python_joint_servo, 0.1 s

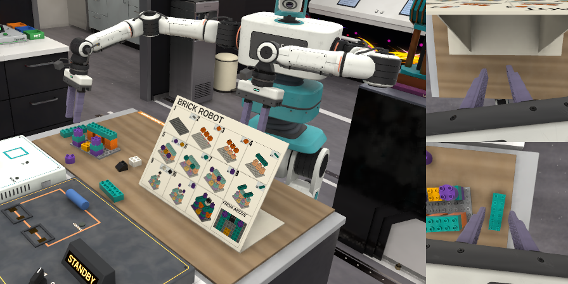R joints 98 76 -112 64 -83 67 6, 480 -634 78, 20 -6 -98, -30 -95 0, 50. L joints 101 28 -92 108 -91 87 75, 451 70 187, 21 -2 -98, -9 -100 0, 41. Torso joints 397. Base. Camera 1528 542 748, -79 -43 -44, -51 86 6
right.servo_j([1.716, 1.319, -1.951, 1.126, -1.450, 1.164, 0.100])
right.gripper.move(0.050)
left.servo_j([1.764, 0.485, -1.602, 1.891, -1.592, 1.518, 1.317])
left.gripper.move(0.041)
torso.move(0.397)
base.move(0.000, 0.000, 0.000)

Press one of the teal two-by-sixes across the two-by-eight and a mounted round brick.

right.servo_j([1.671, 1.311, -1.958, 1.119, -1.443, 1.114, 0.106])
